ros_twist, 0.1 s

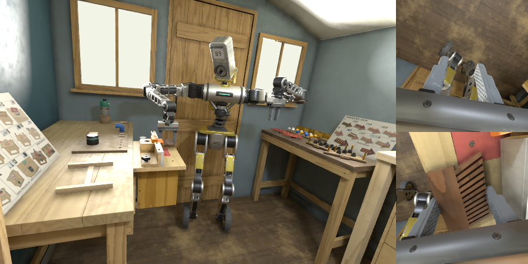R 376 -339 901, 0 0 -100, 30 -95 0, 69. L 337 270 1092, 1 0 -100, 51 -86 1, 42. Base. Camera 1449 -204 1251, -97 3 -25, 1 100 10

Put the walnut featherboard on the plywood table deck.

right_twist: {linear: {x: 0.000, y: 0.001, z: -0.022}, angular: {x: 0.00, y: 0.00, z: 0.00}}
right_gripper: {position: 0.059}
left_twist: {linear: {x: 0.000, y: 0.000, z: 0.000}, angular: {x: 0.00, y: 0.00, z: 0.00}}
left_gripper: {position: 0.042}
cmd_vel: {linear: {x: 0.000, y: 0.000}, angular: {z: 0.00}}
